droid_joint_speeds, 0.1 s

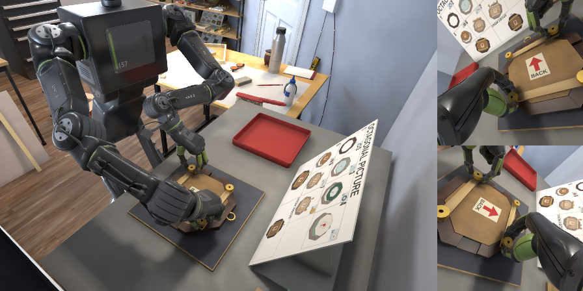R joints 66 19 -46 36 85 -87 -85, 600 -182 52, -1 0 -100, -4 100 0, 19, tips 15 29 125, 25 63 126, 6 62 126, -10 43 56, -22 42 51. L joints 59 0 -82 95 22 -112 103, 437 -64 55, 1 0 -100, -92 -40 -1, 19, tips 14 -29 125, 24 -62 126, 6 -64 125, -10 -43 56, -22 -42 51. Torso joints 462. Base. Camera 876 -457 632, -50 59 -64, 75 67 4

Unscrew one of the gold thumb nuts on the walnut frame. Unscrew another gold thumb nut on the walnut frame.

[-0.54, 0.50, 0.16, 1.36, -0.23, 0.70, 1.70, 0.71, 0.000, -0.021, 0.003, 0.001, 0.025, 0.002, 0.000, 0.025, 0.003, 0.001, -0.012, 0.020, 0.000, 0.000, 0.000, 0.13, 0.46, -0.15, 0.49, 0.11, 0.85, -0.94, 0.73, 0.000, 0.000, 0.000, 0.001, -0.012, 0.001, 0.000, 0.000, 0.000, 0.000, 0.000, 0.000, 0.000, 0.000, 0.000, 0.000, 0.000, 0.000, 0.00]
